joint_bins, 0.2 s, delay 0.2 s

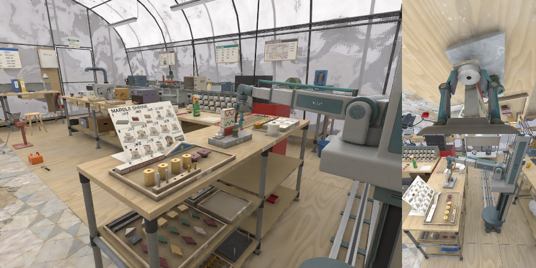R joints 17 93 128 129 11 -92 -86, 751 -163 964, 6 18 -98, -94 34 0, 48. Torso joints 661. Base. Camera -16 1086 1294, 64 -72 -27, -75 -66 0

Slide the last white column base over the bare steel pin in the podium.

128 127 128 128 128 129 128 102 128 128 128 128
